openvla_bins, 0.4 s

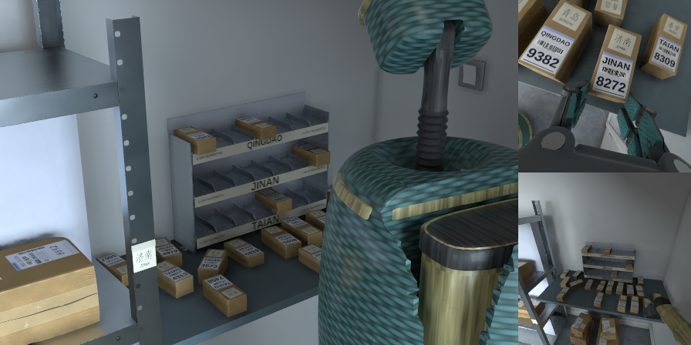R 504 158 2038, -28 71 65, 77 -24 59, 57. Base. Camera 910, -1 -94 -35

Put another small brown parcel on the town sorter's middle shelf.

121 65 105 128 130 129 109 128 128 128
